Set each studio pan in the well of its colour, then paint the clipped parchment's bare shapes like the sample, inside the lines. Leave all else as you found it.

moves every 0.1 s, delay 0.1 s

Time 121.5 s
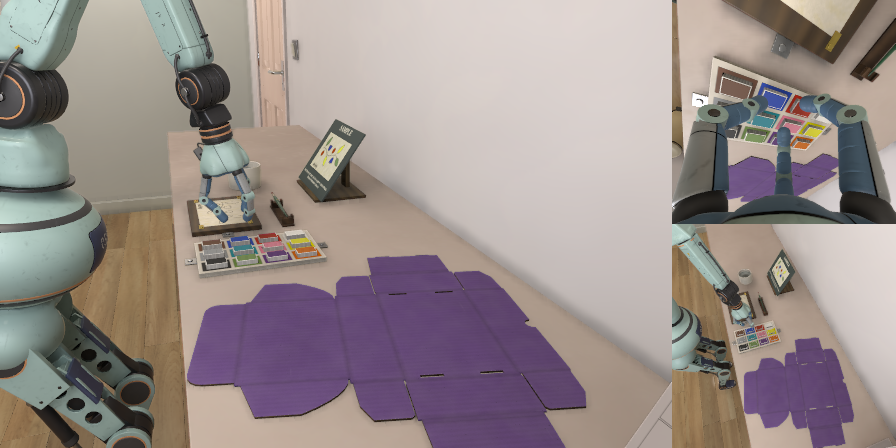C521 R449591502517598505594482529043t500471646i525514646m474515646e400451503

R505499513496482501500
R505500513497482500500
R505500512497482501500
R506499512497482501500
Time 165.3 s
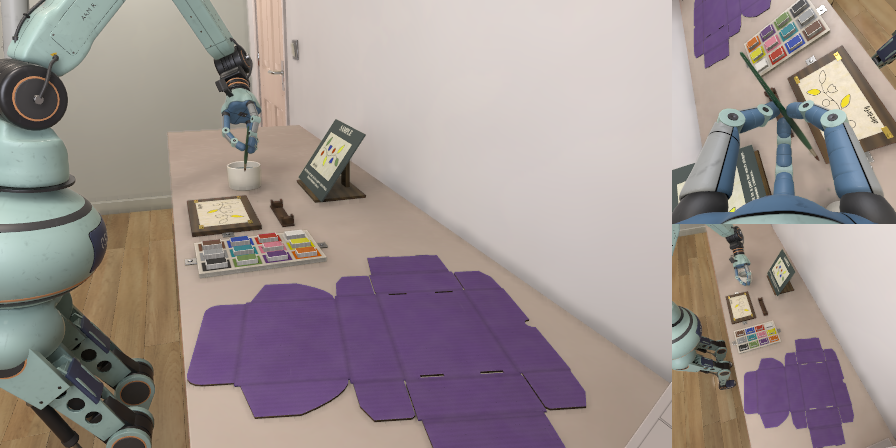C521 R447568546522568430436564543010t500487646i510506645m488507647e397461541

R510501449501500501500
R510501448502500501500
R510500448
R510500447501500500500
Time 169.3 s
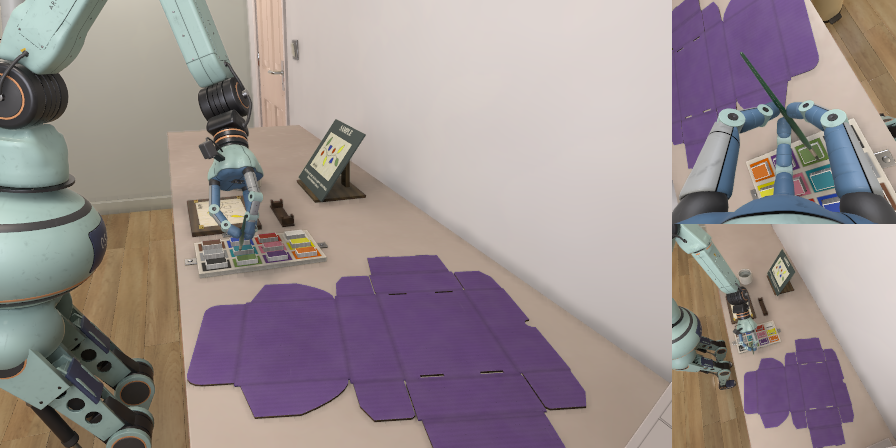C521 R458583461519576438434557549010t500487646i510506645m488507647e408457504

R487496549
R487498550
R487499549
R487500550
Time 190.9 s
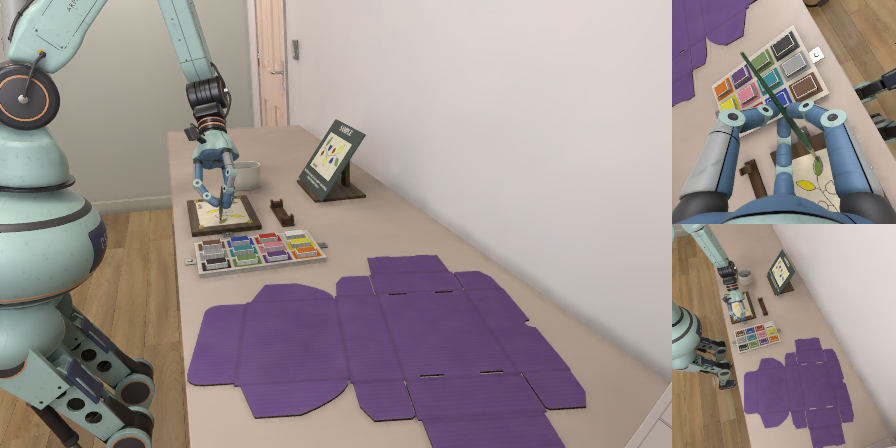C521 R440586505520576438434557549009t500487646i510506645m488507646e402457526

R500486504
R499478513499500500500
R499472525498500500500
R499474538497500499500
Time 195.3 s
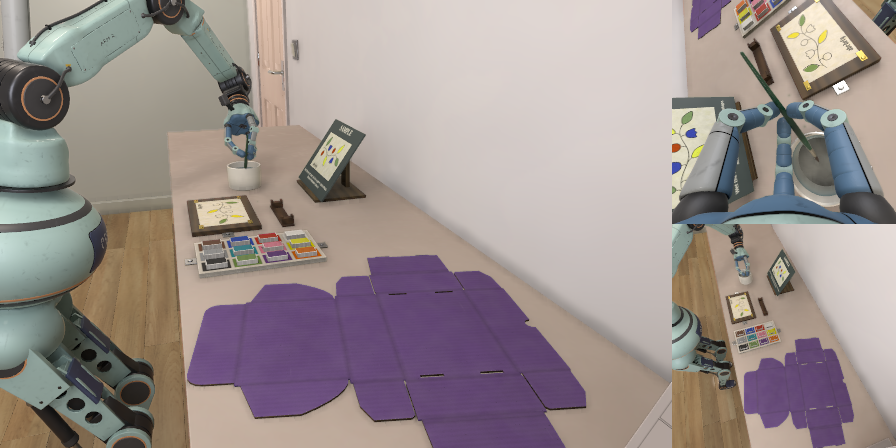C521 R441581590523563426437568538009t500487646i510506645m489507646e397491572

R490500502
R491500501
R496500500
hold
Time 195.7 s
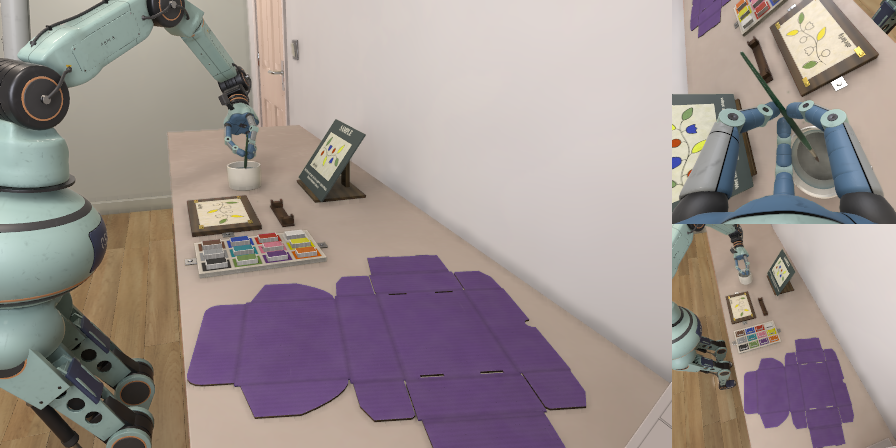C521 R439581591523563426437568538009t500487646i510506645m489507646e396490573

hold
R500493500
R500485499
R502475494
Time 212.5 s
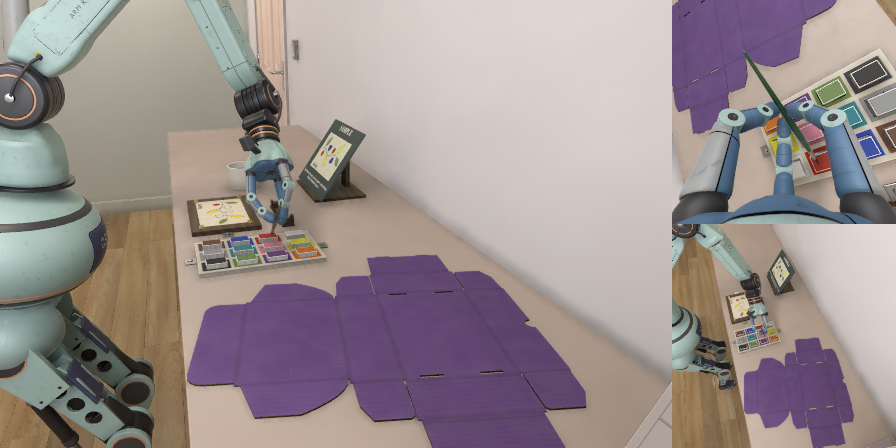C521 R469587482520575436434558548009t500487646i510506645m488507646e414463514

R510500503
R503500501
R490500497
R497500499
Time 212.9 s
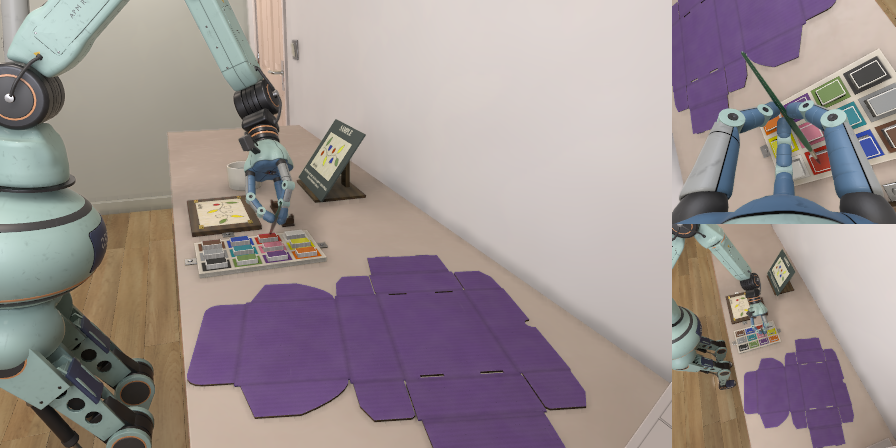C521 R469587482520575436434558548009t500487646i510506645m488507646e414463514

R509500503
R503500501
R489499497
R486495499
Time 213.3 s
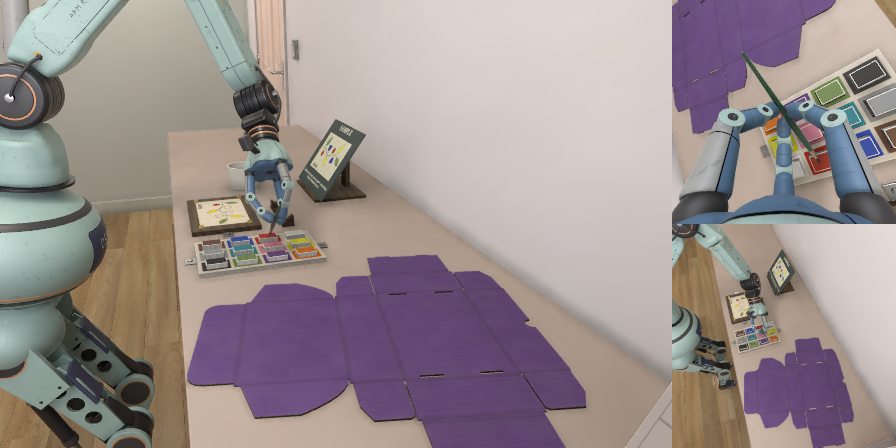C521 R469587482520575436434558548009t500487646i510506645m488507646e414463514

R490491505
R488490518
R482491531
R476494540
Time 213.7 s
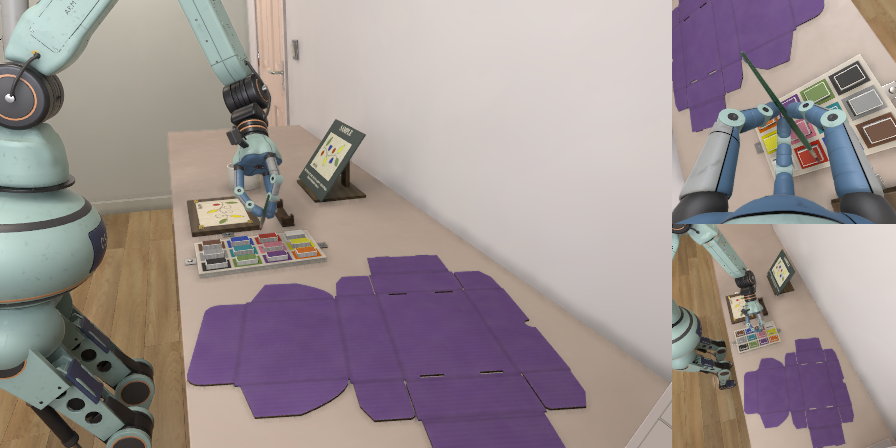C521 R463583487520575437434558548009t500487646i510506645m489507646e409459517

R473497544
R472499545
R473501544
R474503543501500501500
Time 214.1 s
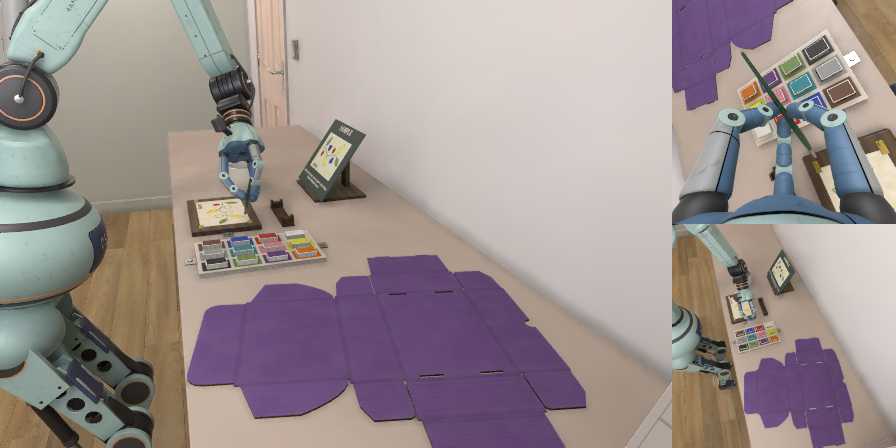C521 R451581506520574436435559548009t500487646i510506645m489507646e403458527

R477504539
R482507531
R487510522
R493510511
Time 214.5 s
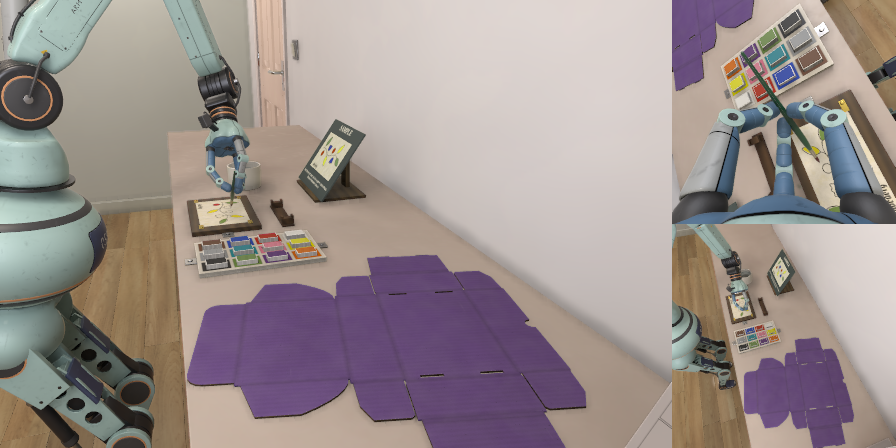C521 R442584521520575437434558548009t500487646i510506645m489507646e401460534

R498508503
R500505500
hold
hold
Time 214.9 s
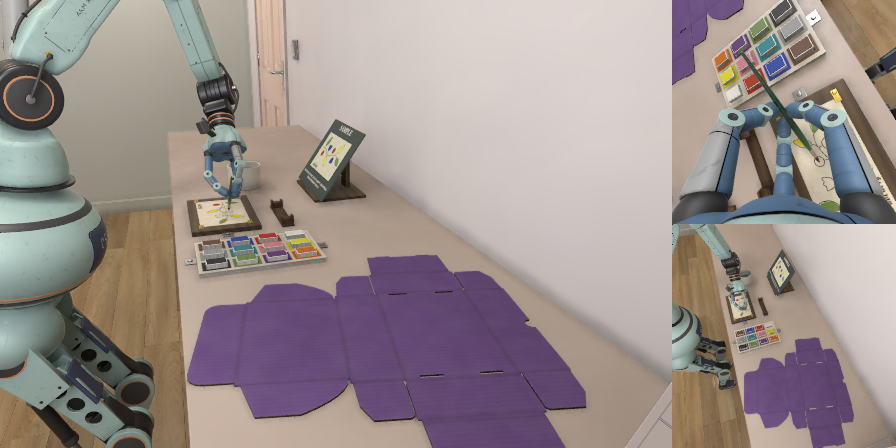C521 R441587523520575437434558548009t500487646i510506645m489507646e402461536

hold
R500502500
R500504499
R501503499
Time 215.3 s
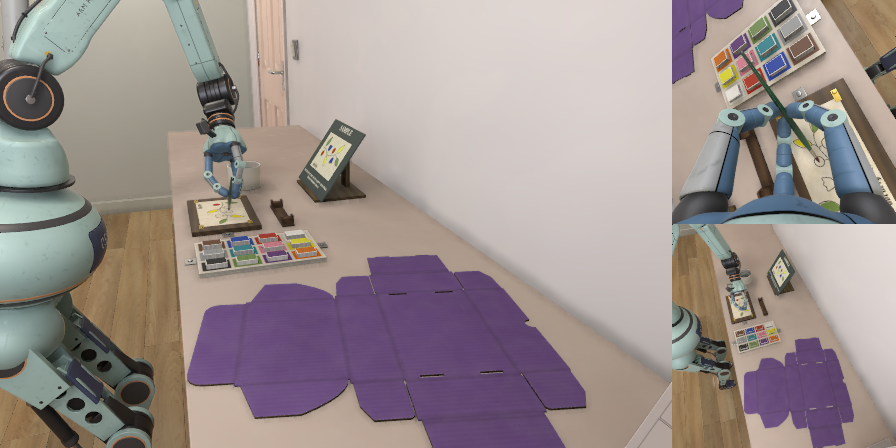C521 R441587523520575437434558548009t500487646i510506645m489507646e403461536

R501502499
R500501500
hold
hold
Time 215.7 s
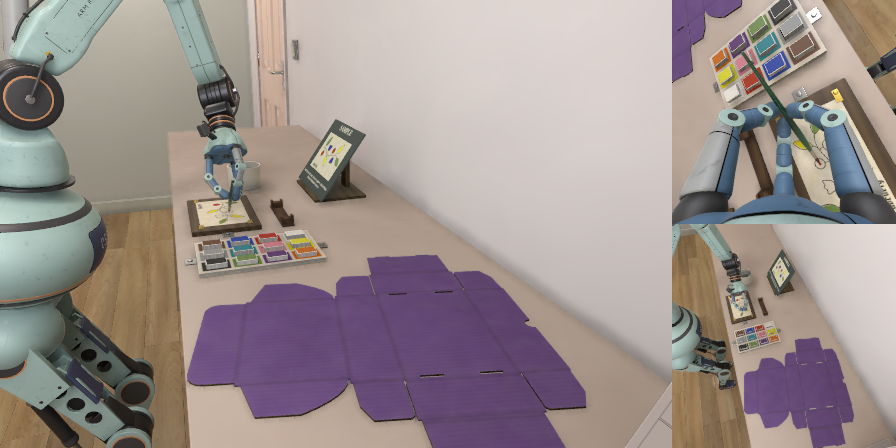C521 R441588523520575437434558548009t500487646i510506645m489507646e403462536

hold
R500500498
R500500496
R502500498
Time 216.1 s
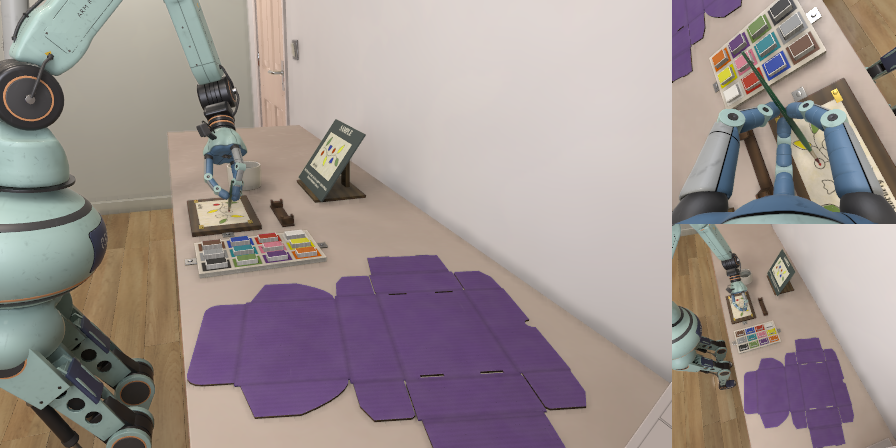C521 R441588522520575437434558548009t500487646i510506645m489507646e403462536

R503500501
R502500503
R499500504
R498500503
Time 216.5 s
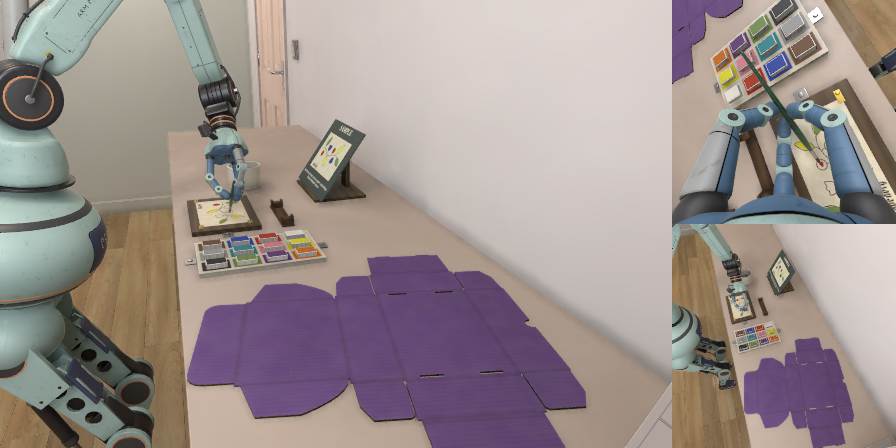C521 R442588522520575437434558548009t500487646i510506645m489507646e403462536

R497500502
R497500500
R497500498
R498500496
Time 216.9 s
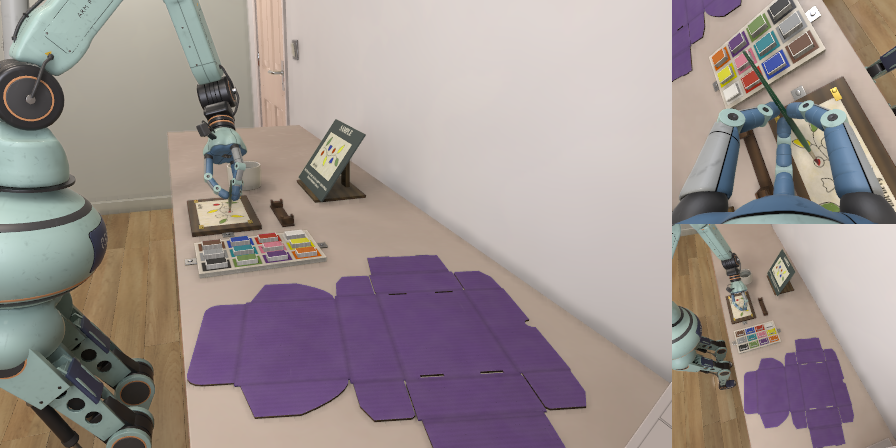C521 R441588523520575437434558548009t500487646i510506645m488507646e403462536

R500500496
R500500496
R500500497
R501500498
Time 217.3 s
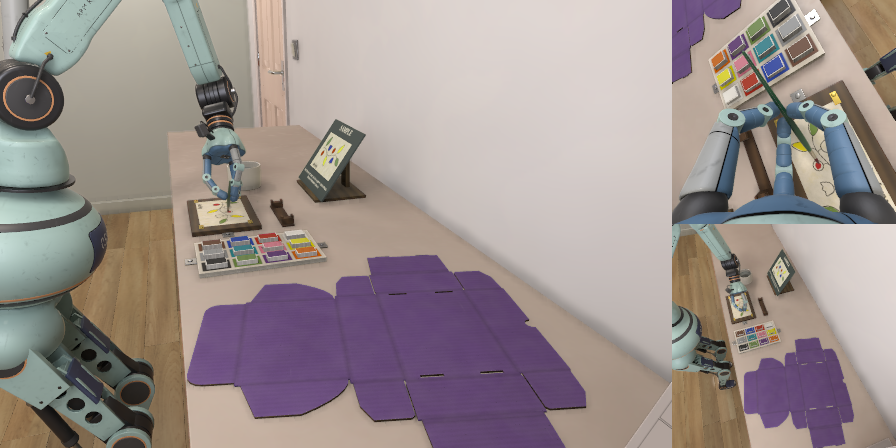C521 R440588521520575437434558548009t500487646i510506645m488507646e403461536

R503500499
R504500500
R505500501
R504500502
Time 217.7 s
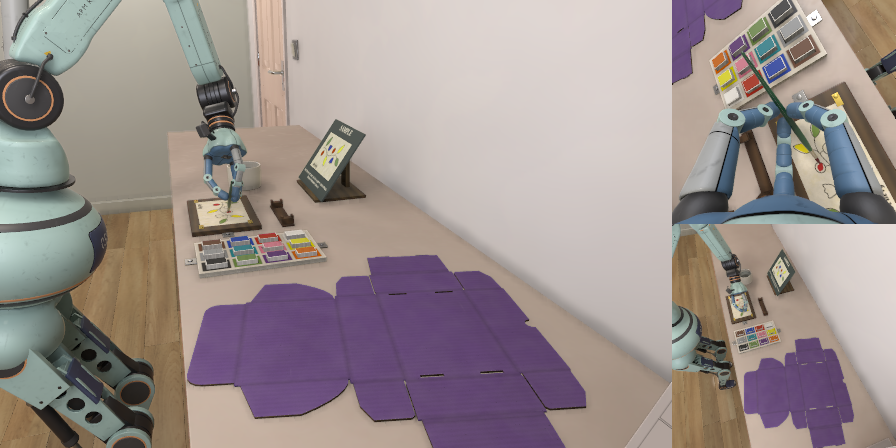C521 R442588521520575437434558548009t500487646i510506645m489507646e403462535

R502500503
R501500504
R500500505
R499500504
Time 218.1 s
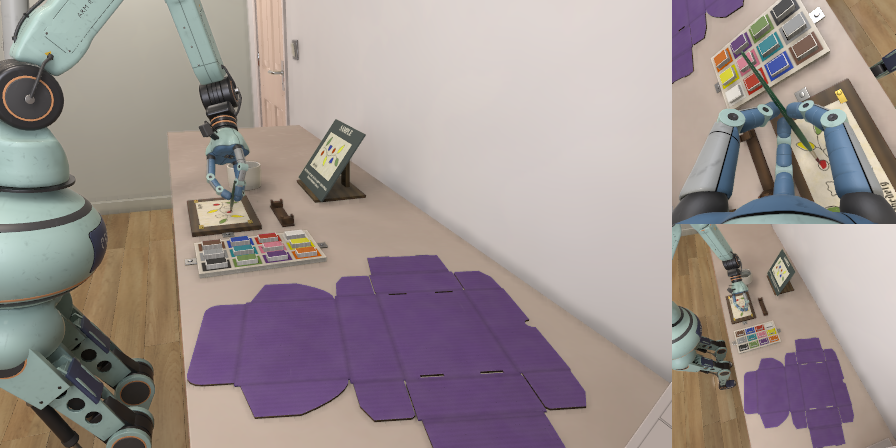C521 R442588522520575437434558548009t500487646i510506645m489507646e404462536

R498500503
R496500503
R496500502
R496500500
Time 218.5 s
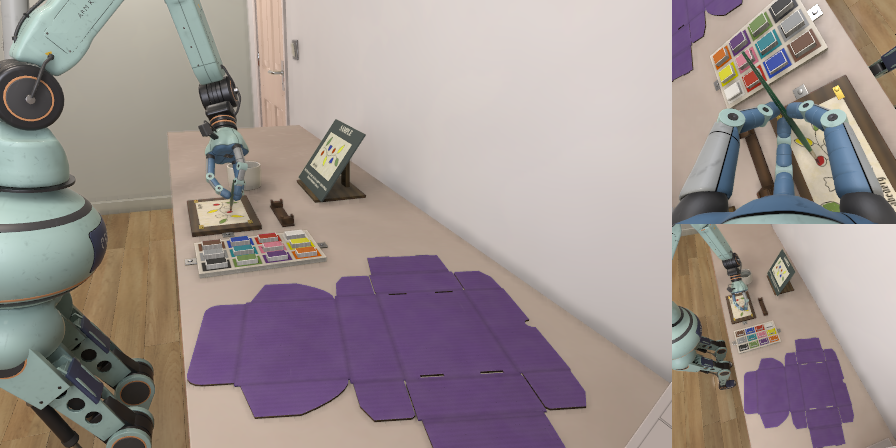C521 R441588524520575437434558548009t500487646i510506645m489507646e403462537

R496500498
R497500498
R498500497
R499500497
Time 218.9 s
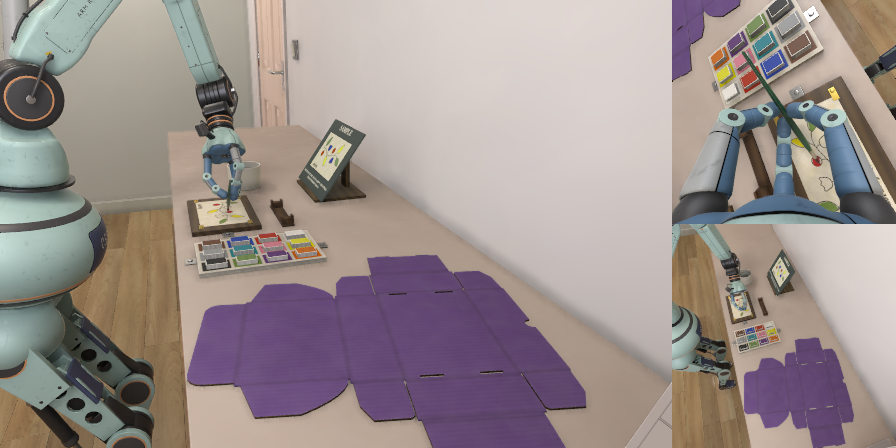C521 R440588523520575437434558548009t500487646i510506645m488507646e402461537

R499500497
R500500497
R501500497
R502497499
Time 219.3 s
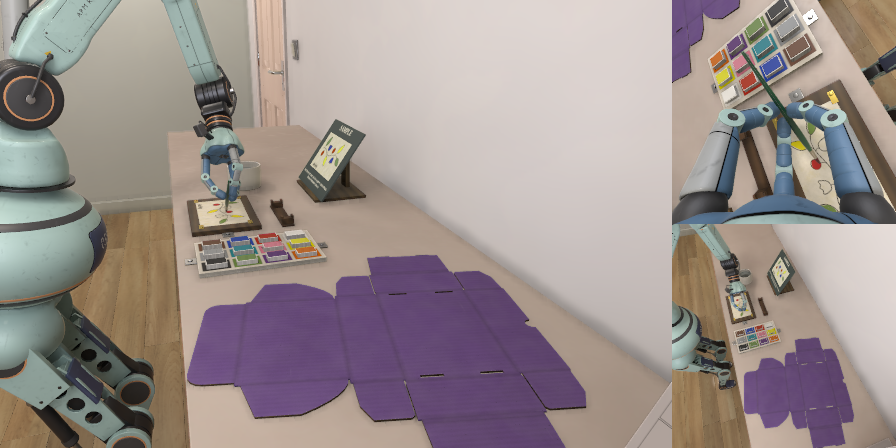C521 R440588522520575437434558548009t500487646i510506645m489507646e402461536

R501494501
hold
hold
R501500500
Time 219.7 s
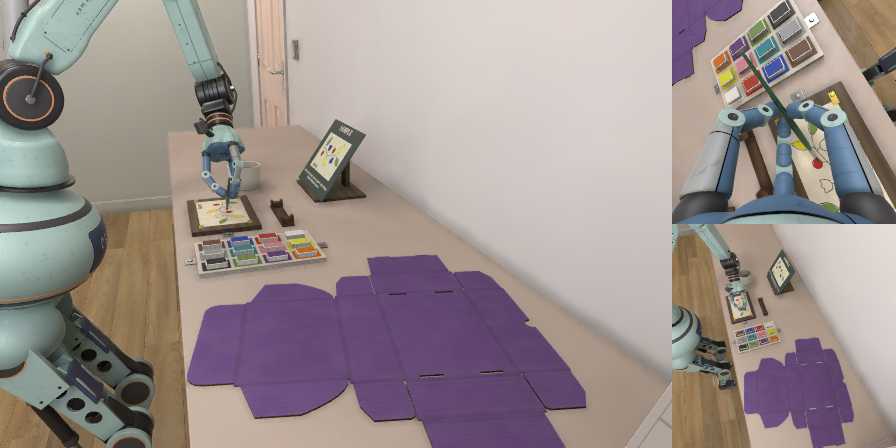C521 R440586522520575437434558548009t500487646i510506645m488507646e402460535

hold
hold
hold
R500494501
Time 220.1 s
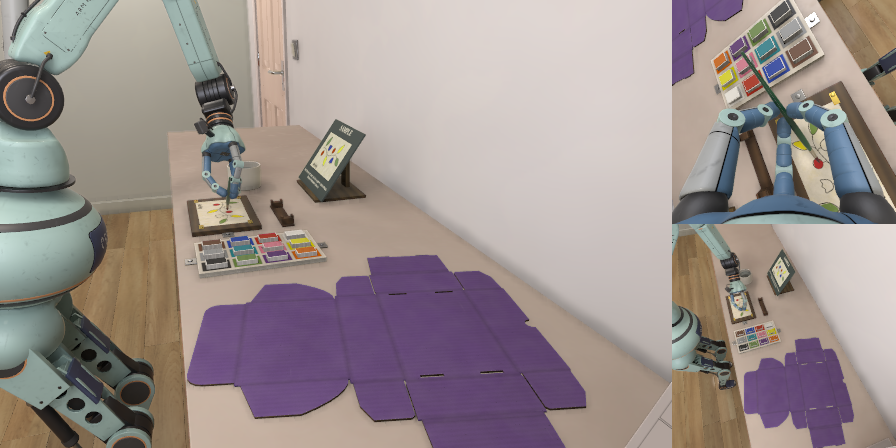C521 R440586522520575437434558548009t500487646i510506645m488507646e402460535

R500487503
R499477510499500499500
R499471520497500499500
R499473532496500499500
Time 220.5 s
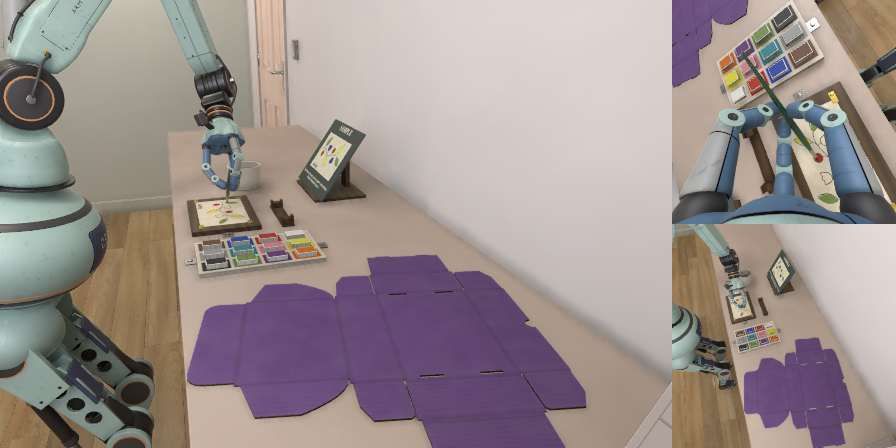C521 R440579525521574436435559547009t500487646i510506645m489507646e396456534

R499478542496500499500
R499485547496501500500
R499490550497501500500
R499494551497500499500
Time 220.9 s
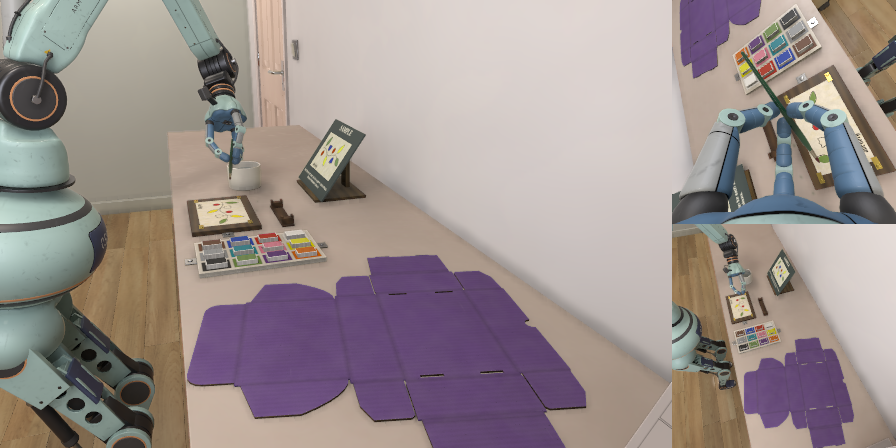C521 R440570543521570432435562544009t500487646i510506645m489507646e394460542

R499496551496500498500
R499498552496500499500
R499499552497500499500
R499500551497500499500
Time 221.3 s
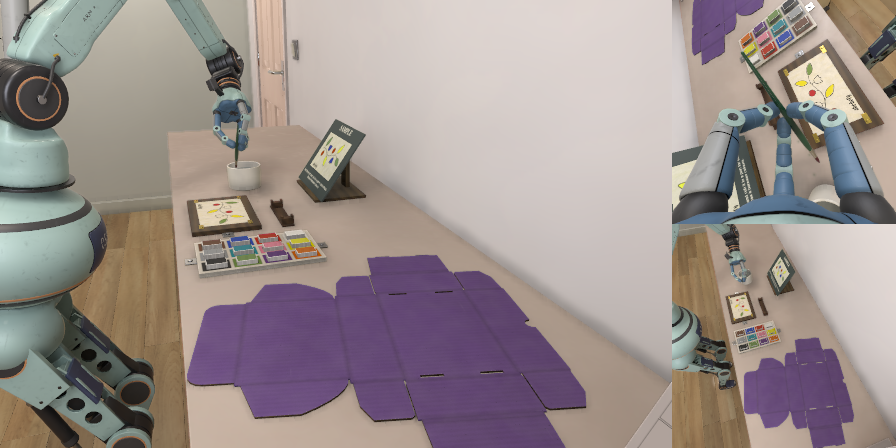C521 R439568566522566428437566541009t500487646i510506645m489507646e395469556

R499502551496500499500
R499508546497499499500
R500515538498499499500
R500522522
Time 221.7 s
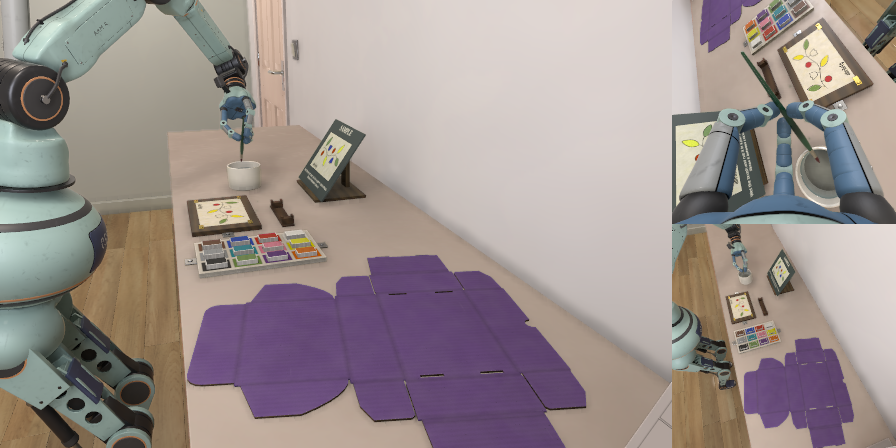C521 R439570587523562425437568537009t500487646i510506645m489507646e395484570

R500526507
R500521500
R500514498
R495507495
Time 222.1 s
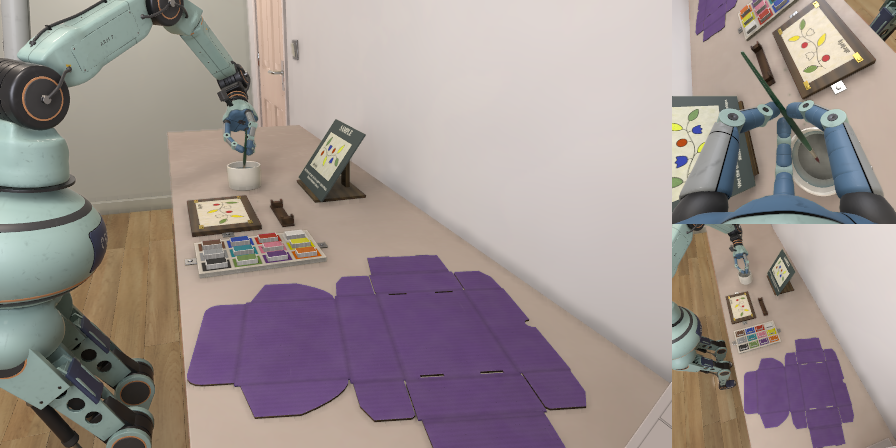C521 R439579591524561425438569537009t500487646i510506645m489507646e396491573

R491502492
R499499494
R511500498
R515500504
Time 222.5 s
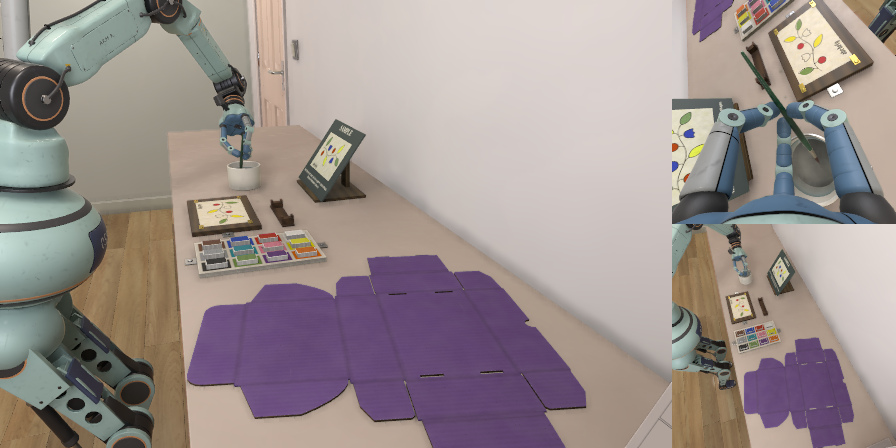C521 R438580588524562425438569537009t500487646i510506645m489507646e396489572

R513500508
R501500506
R489500501
R485500496
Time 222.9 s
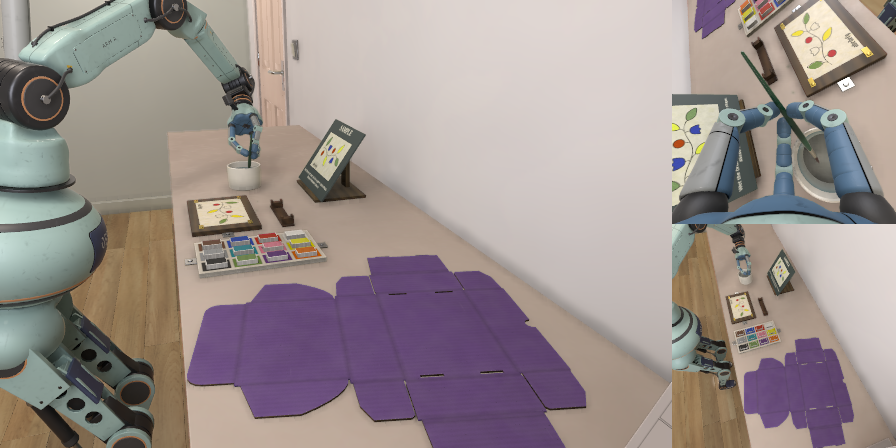C521 R440581590523562425438569537009t500487646i510506645m489507646e396491573

R487500493
R499500494
R511500498
R516500503
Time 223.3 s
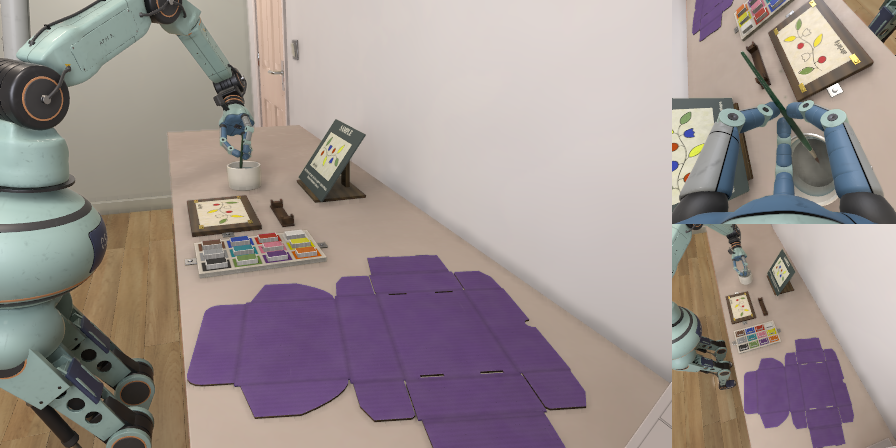C521 R438580588524562425438569537009t500487646i510506645m489507646e396489572

R512500508
R501500506
R490500502
R485500496
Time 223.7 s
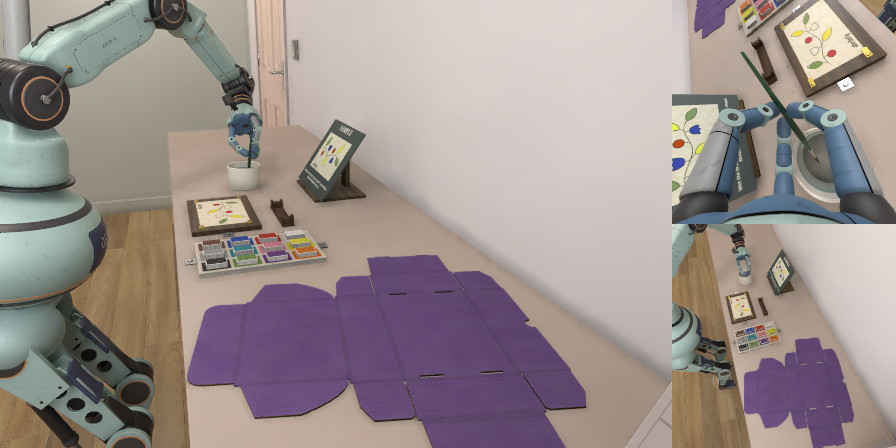C521 R440581590523562425438569537009t500487646i510506645m489507646e396491573

R487500493
R499499494
R510500498
R515500504
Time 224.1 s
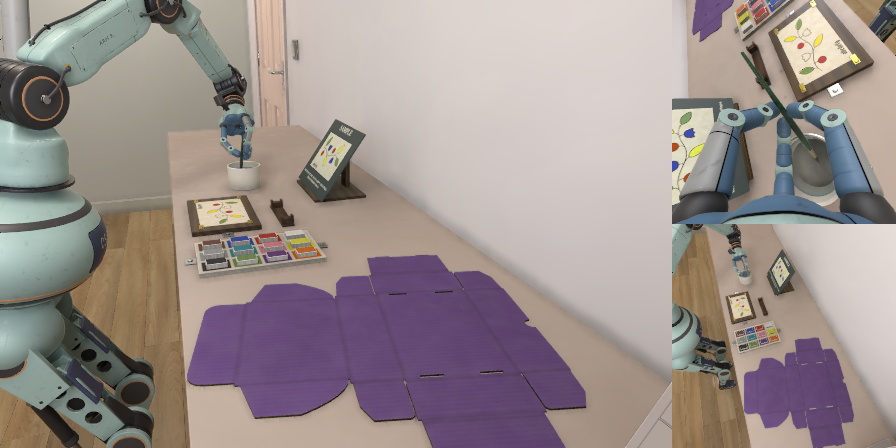C521 R438580588524562425438569537009t500487646i510506645m489507646e396489572

R513500508
R501500506
R490500502
R490500500
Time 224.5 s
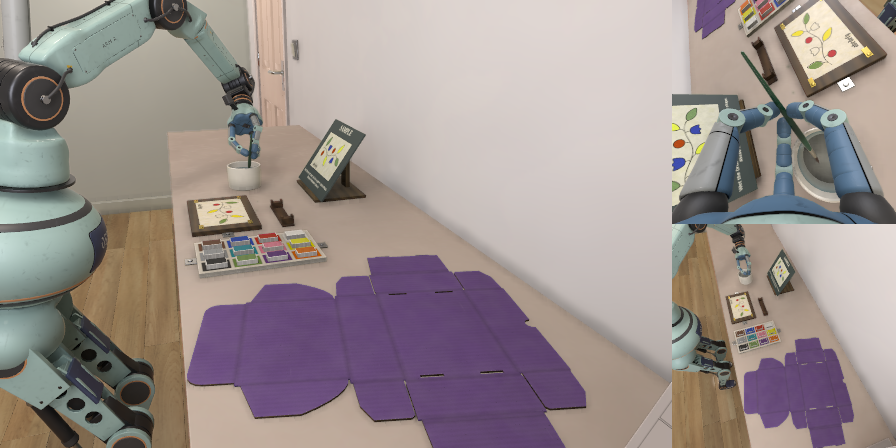C521 R440580590523562425437569537009t500487646i510506645m489507646e396491573

hold
hold
hold
R500494500
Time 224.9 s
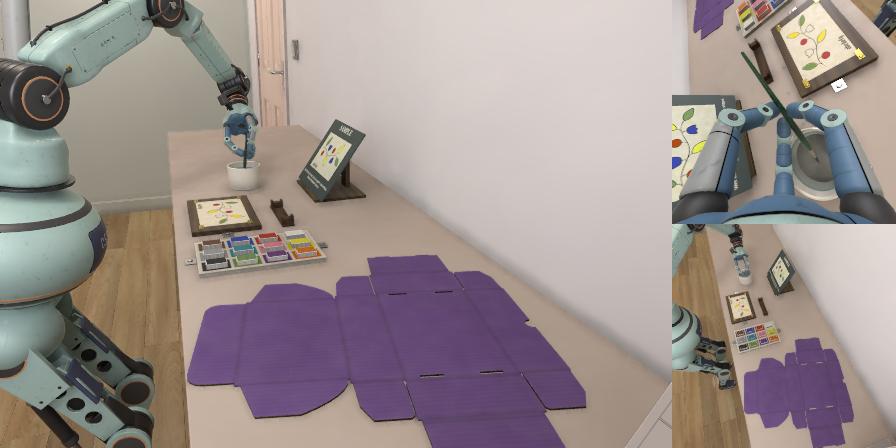C521 R439580590524562425438569537009t500487646i510506645m489507646e396491573

R500486500
R501476496
R502470488
R505477472501500500500
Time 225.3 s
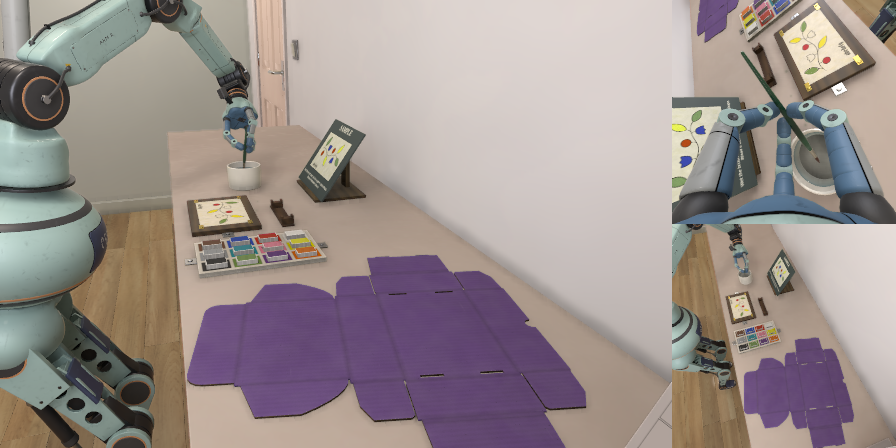C521 R439573589524562425438569537009t500487646i510506645m489507646e395484569

R507489457502500501500
R508496450502501501500
R509498449502501501500
R509499449502500500500
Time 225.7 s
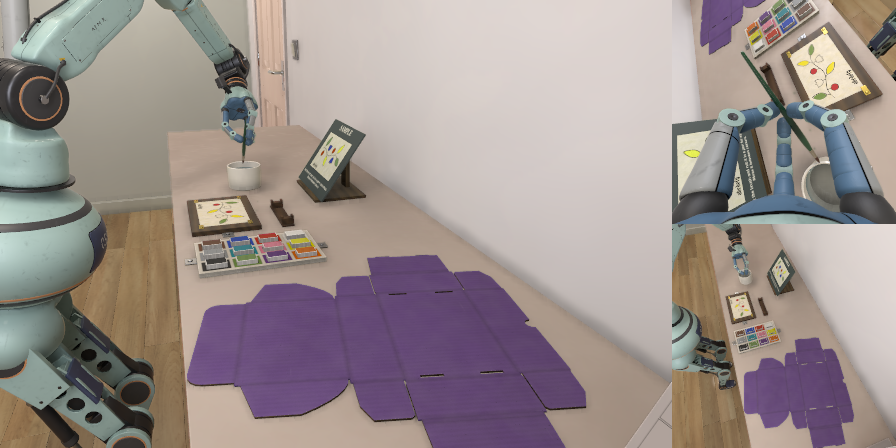C521 R442568570523564427437567539009t500487646i510506645m489507646e396471556

R508500449502500500500
R508501448502500501500
R509501449502500501500
R509500450
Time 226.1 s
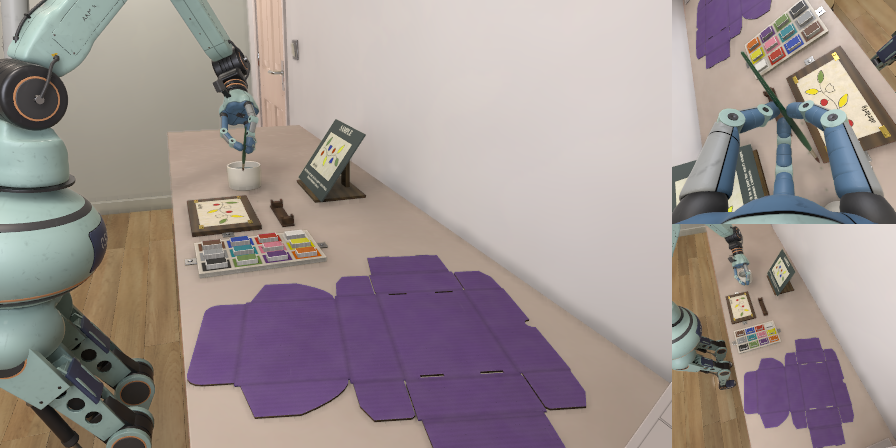C521 R446569548522567429436565541009t500487646i510506645m489507646e397462543

R508500449502500500500
R508501450502500501500
R509501450502500501500
R509502449
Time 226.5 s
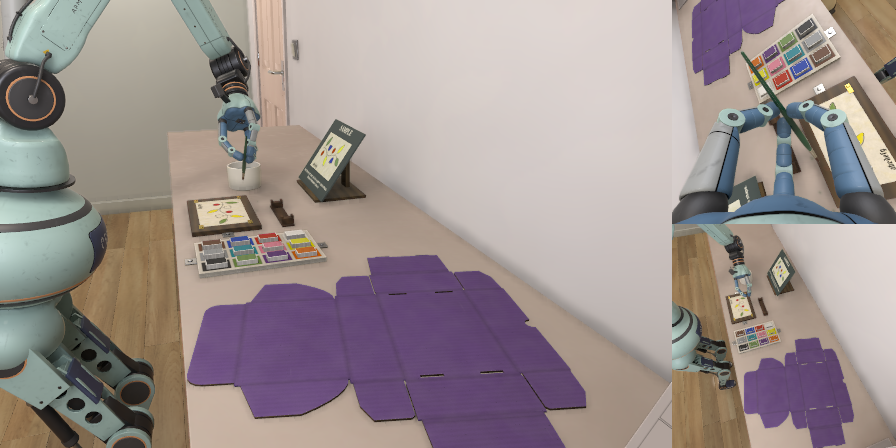C521 R450569526521569431436563543009t500487646i510506645m489507646e398456531

R508502449502500500500
R509504448502500500500
R509506450502500501500
R509509451
